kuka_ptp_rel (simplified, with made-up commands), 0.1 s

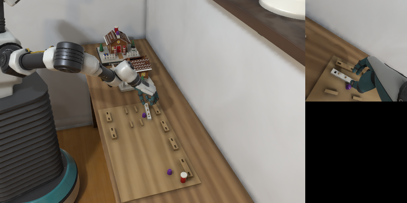R joints -24 121 111 49 -37 99, 549 -458 83, 0 0 -100, 86 -51 0, 23, tips 15 29 125, 24 66 126, 6 66 125, -10 40 66, -22 39 60. Torso joints 185. Base. Camera -146 -1366 955, 50 62 -60, 80 -61 3

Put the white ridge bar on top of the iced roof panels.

PTP_REL {A1 -1.51, A2 0.68, A3 -0.52, A4 -1.44, A5 1.06, A6 1.87}
GRIP(31.5)
